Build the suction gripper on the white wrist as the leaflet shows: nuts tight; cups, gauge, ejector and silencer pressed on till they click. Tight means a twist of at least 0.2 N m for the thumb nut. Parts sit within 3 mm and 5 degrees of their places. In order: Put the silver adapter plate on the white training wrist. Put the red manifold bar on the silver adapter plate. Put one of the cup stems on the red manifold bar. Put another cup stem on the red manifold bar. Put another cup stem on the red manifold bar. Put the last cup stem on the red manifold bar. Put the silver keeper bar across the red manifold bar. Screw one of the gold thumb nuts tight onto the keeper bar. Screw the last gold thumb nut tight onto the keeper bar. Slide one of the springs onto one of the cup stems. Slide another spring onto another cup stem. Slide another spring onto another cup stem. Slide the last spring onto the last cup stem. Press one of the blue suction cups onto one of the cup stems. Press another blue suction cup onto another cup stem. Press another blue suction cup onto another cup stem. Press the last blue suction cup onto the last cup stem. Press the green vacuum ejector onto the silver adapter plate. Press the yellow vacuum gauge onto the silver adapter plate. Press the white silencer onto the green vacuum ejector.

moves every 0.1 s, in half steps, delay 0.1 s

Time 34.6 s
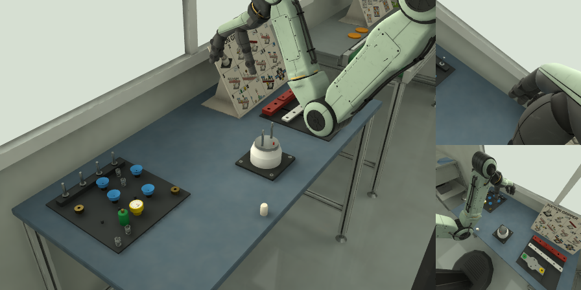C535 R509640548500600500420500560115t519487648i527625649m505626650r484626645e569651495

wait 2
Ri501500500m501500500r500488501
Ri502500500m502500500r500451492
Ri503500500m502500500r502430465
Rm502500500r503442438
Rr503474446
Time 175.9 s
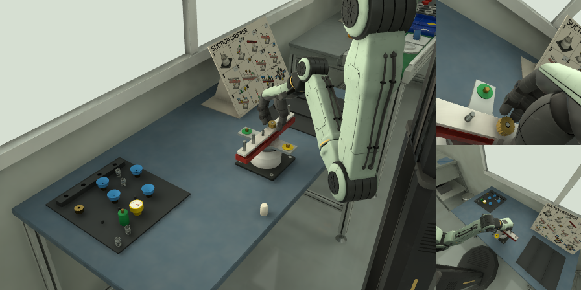C535 R543695555500600500432500573036t519529648i530584650m508584650r487548579e579676462

R501500501500432500500
R501500501499448501500
R501500501497476500500
hold
R499498499
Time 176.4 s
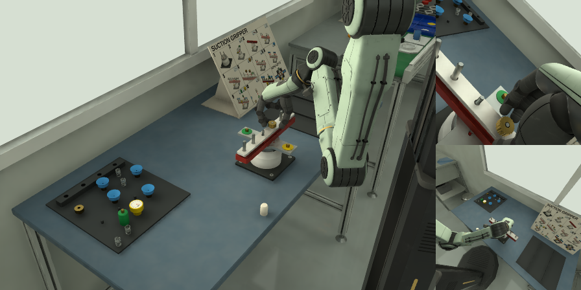C535 R543695555500600500407500537036t519529648i530584650m508583650r487549579e578676472

hold
R494500502
R488500505
R477500499
R467500484
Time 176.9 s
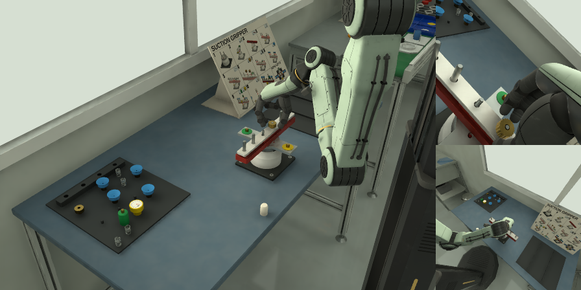C535 R541695556500600500407500537036t519529648i530584650m508583650r487549579e577676472

R460500485
R456498502
R463500522t500504500
R479500540
R502500544
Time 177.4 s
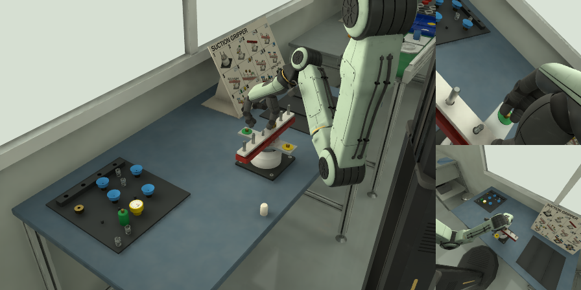C535 R531695556501600500407501538036t523528649i530584650m508583650r487549579e576676476

R525500540t494501499
R541502522t494497500
R548502500t494493501
R541502477t497491501
R522502459t500492501
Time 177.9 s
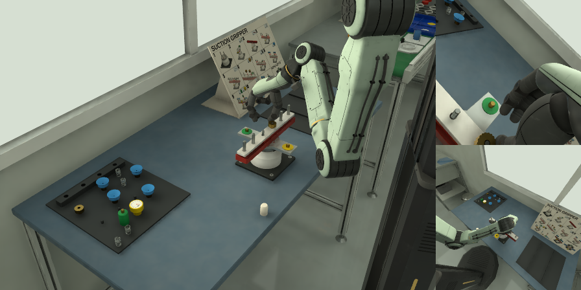C535 R538695562500600500407500538033t516532648i530584650m508583650r487549579e577676478

R508500458t503495501
R501500467t504498501
R505500485t503501500
R515500502t502503500
R518500508t501506500i500497500m500497500
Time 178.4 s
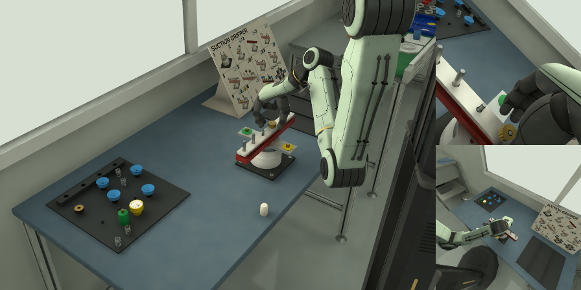C535 R541695554500600500407500537038t519526649i530584650m508583650r487549579e578676471

Rt501508500i500493500m500493500
R500500500500502500500t500510500i500491500m500491500
Rt500505500i500495500m500495500
Rt500505500i500501500m500501500
Rt500501500i500499500m500499500
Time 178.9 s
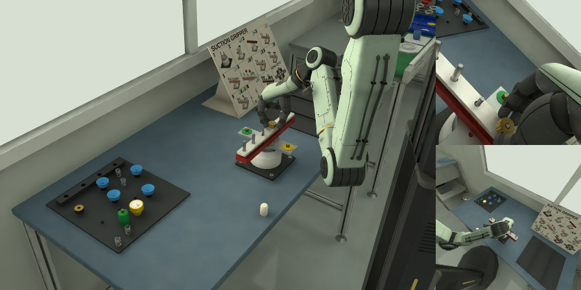C535 R543695555500600500408500538021t519536649i531576650m508577650r487549579e578676472

R501500499500502500500t501514496i499492498m500492497r500500499
R500500500t503527490i498484495m499484494r500500496
R500500500500506500500t504536484i497480493m499480491
R500500500500512500500t503529488i498485495m499484493r500500496
R500500500500522500500t503526490i498487496r500500497
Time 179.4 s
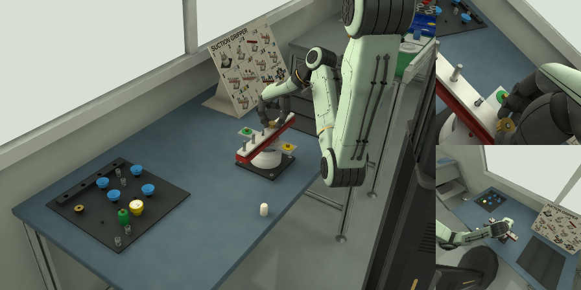C535 R543695555500600500409500542016t519540648i531574650m508576650r487549576e578676470

R500500500500536500500t504529488i497486495m500483493r500500497
R500500500500546500500t505531487i497485495m500482492r500501497
R501500501501550499500t505530488i497486495m499482492r500501497
R503500500501550499500t505529488i498488495r500501497
R504500502500550500500t506528489i497489496m499482492r500501497
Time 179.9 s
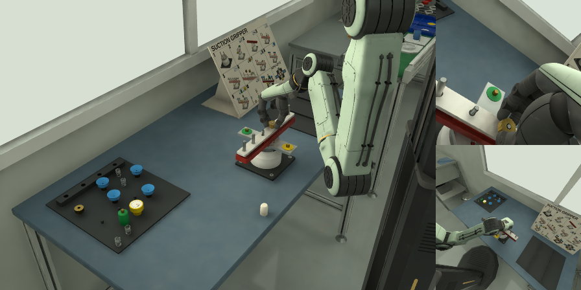C535 R542695555500600500431500572015t517540648i531572649m508577650r487550571e579676459

R503498503500550500500t508526490
R501498501501550499500
R501498501501550499500t511526490r500501499
R503498500500550500500m499483493
R503498500500550500500t512525491
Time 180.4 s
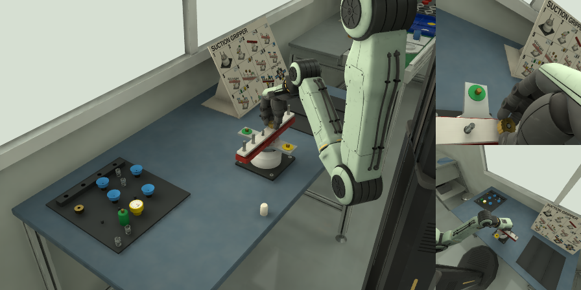C535 R542695555500600500471500596015t514541647i531573649m509577650r486551568e583675455

R503498500501550499500t513525491
R503500500500546497500
R504500499499538499500
R504498499500526500500t516525491
hold
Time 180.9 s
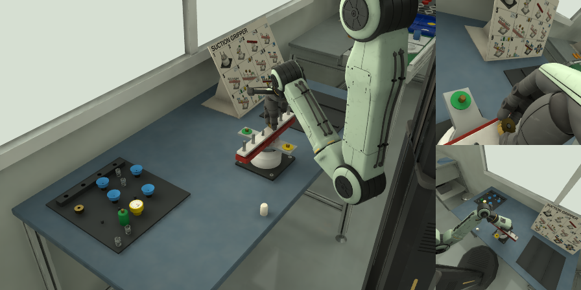C535 R541695555500600500509500600016t513540647i531572649m509578650r486551568e584675458

hold
Rt514519494i498492497m498486494
Rt505506498i499497499m499495498
Rt500499500i500501500m501500500
Rm501500500
Rm500501500
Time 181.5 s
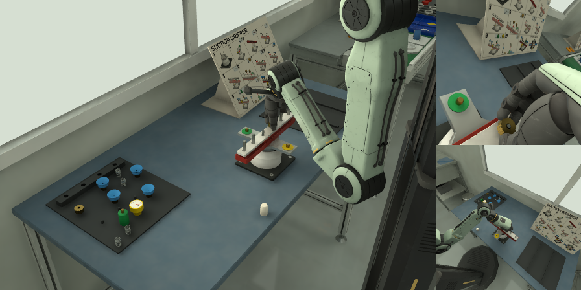C535 R542695555500600501511499599019t513538648i532574650m510579651r486551568e584675458

R504500499497498500500t500500499i499500500
R501500499497474500500t500498500i499501500m500503500
R501502499499448499500t502492500i499506499m500505499r500499503
R504502499500438500500t504490501i499509499m499505499r500498507
R501500499501438501500t505493501i499509500m499502500r500497508
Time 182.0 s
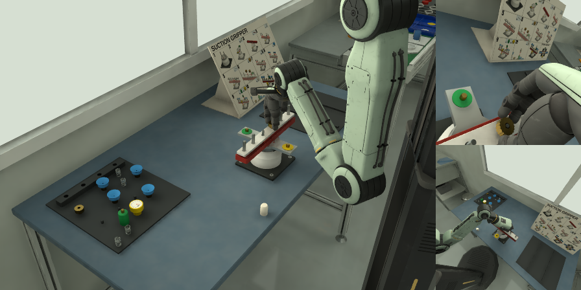C535 R542695555500600499485501599029t514533648i531580649m510583650r487551569e583675455

R500500500501438501500t504497501i500503501m499500500r500499507
R501500501500438500500i500499501r500499505
R503500503500436500500r500500503
R501500501499432501500
R503500500499434501500t501502500i500498500m500498500r500500501
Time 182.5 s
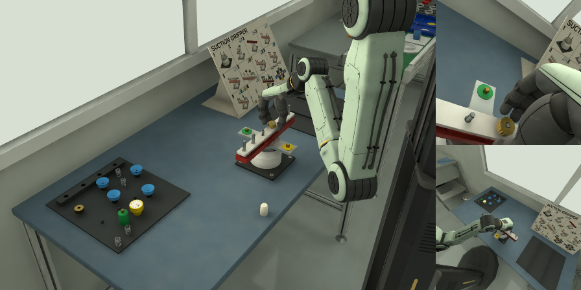C535 R543695555500600500431500572037t519528649i530584650m508584650r487548579e579676462

R501500501500460500500t501506500i500495500m500494500
Rt501509500i500492500m500491500
Rt500510500i500493500m500490500
Rt500504500i500494500m500494500
Rt500504500i500499500m500500499
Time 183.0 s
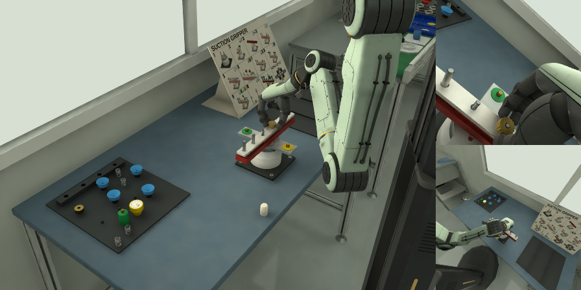C535 R543695555500600501415500553020t519537649i530576650m508577651r487548580e578676467

R501500499497502500500t501512496i499493497m499492496r500500499
Rt503525490i498487495m499486493r500500496
R501500499500504500500i498486496m499485494
R501498499500510500500t502522492i498487496r500500496
R500498500500516500500t502523492i498487496r500500497
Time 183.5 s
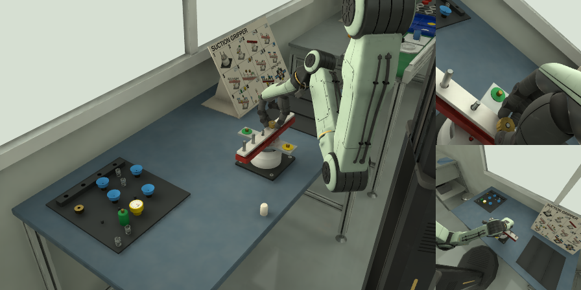C535 R543695555500600500417500556016t520540648i531575650m508576650r487548576e578676466

R500498500501530499500t504527490i498485495m500484494r500500497
R501498499501544499500t505530488i498484495m499483493r500501497
R501498499500550500500t506533486i497484494m499481492r500501497
R501498499500550500500t508531487i497485494r500501497
R501498499501550499500t510529489i497487495m500482492r500501497
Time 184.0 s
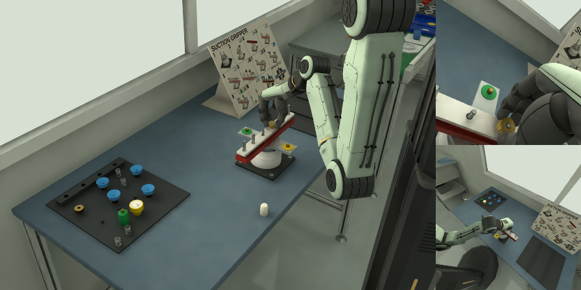C535 R542695555500600499441500581015t514540647i532572649m508576650r487549571e580676457

R503498500501550499500t513527490i497489496
R503498500500550500500t515525491i497491497m499482492r500501498
R503498500500552500500t516524492i497492497m498483493r500502499
R506500500500552500500t511522492i497493497m498483493
R507500502500550500500m498480492
